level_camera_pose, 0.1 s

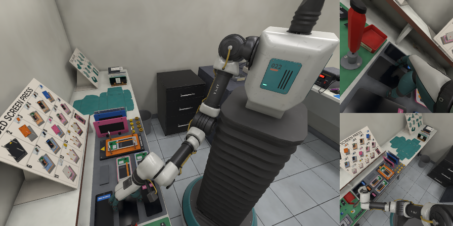R -154 688 301, -3 100 -1, -95 -3 -31, 82, tips 15 -2 124, 24 95 125, 6 95 125, -10 40 66, -21 39 60. Base. Camera 702, 2 60 80, 100 -3 0
R461672325497600499405497469082t500500500i500500500m500500500r500500500l500500500 B500500500

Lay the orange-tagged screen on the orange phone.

R462672326497600499405497469077t500504500i500497500m500497500
